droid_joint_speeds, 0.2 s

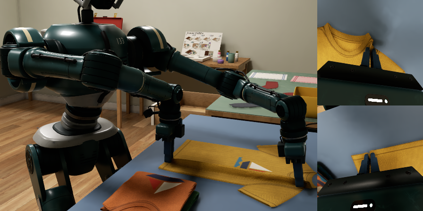R joints 91 -15 -109 95 -90 70 81, 271 142 819, 0 0 -100, -47 88 0, 6. L joints 65 36 -63 63 58 -84 -129, 613 324 819, 17 10 -98, 48 -88 -1, 6. Torso joints 354. Base. Camera 1074 -541 1262, -76 60 -25, 62 78 1

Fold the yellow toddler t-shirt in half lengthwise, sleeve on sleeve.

[0.10, 0.01, 0.12, 0.05, 0.09, 0.09, 0.01, 0.99, 0.06, 0.05, 0.03, 0.10, 0.03, -0.12, 0.01, 0.99, 0.001, 0.000, 0.000, 0.00]
